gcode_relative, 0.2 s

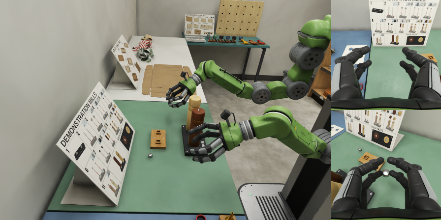R 713 -128 945, 73 43 -53, 50 -86 0, 5, tips 18 -11 145, 18 11 145, -18 15 147, -18 -16 146. L 660 275 1016, 90 -8 -44, -9 -100 0, 71, tips 18 44 147, 18 -43 147, -18 -43 147, -18 43 147. Base. Camera 787 821 1480, -4 -85 -52, -100 2 5

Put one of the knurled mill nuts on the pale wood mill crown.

T1 G91 G1 X-1.9 Y1.5 Z47.4 A0.0 B0.0 C-4.5 S5.2
T2 G91 G1 X0.0 Y0.0 Z0.0 A0.0 B0.0 C0.0 S71.0
